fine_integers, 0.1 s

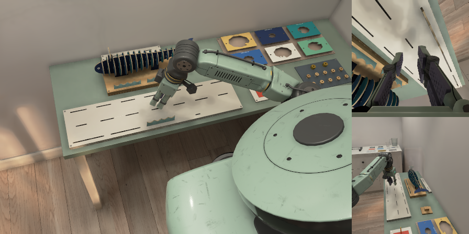R 633 44 71, 15 22 -96, -83 56 0, 28. Base. Camera 48 266 971, 47 -24 -85, -31 -94 9
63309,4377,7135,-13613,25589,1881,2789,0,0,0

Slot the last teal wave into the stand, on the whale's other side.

60856,2214,7286,-16710,23858,2297,1154,-2,3,1
